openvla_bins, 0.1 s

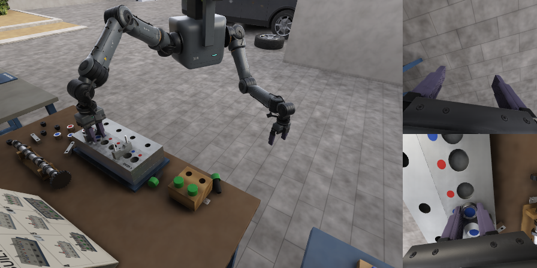R -429 10 889, -1 79 61, -56 50 -66, 29. L 447 35 1264, -1 79 61, 86 -30 40, 94. Base. Camera 1526, 1 -79 -61

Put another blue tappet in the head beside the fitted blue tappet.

128 128 128 128 128 128 110 128 128 128 128 128 128 255 128 128 128
